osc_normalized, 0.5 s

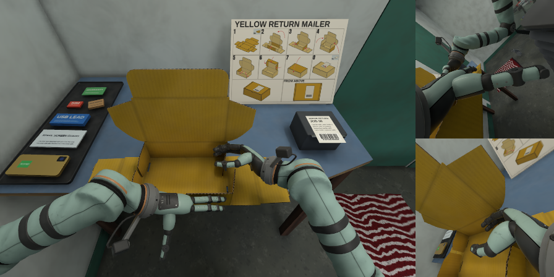R 482 -25 897, -5 100 -9, 94 1 -33, 42, tips 13 12 104, 18 67 106, 3 67 105. L 362 44 819, 6 -23 -97, -20 95 -24, 81, tips 92 13 55, 23 -120 82, 2 -130 85. Base. Head 0 35. Camera 190 1 1286, 67 0 -74, 0 -100 0

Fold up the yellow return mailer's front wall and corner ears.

[-0.029, -0.015, -0.023, 0.068, -0.194, 0.060, -0.42, 0.000, -0.037, 0.006, -0.002, 0.031, 0.000, 0.000, 0.038, -0.013, 0.000, 0.000, 0.000, 0.003, 0.007, 0.003, -1.00, 0.000, 0.000, 0.000, 0.000, 0.000, 0.000, 0.036, -0.039, -0.042, 0.000, 0.000, 0.000, 0.000, 0.000]
